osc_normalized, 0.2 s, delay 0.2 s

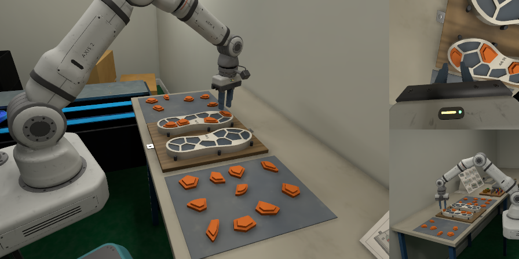R 666 -32 60, 1 0 -100, -100 -4 -1, 30. Base. Camera 27 -656 456, 54 68 -50, 79 -61 2

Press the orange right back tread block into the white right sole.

[0.117, 0.256, -0.049, -0.002, 0.001, 0.329, 0.46, 0.000, 0.000, 0.000]
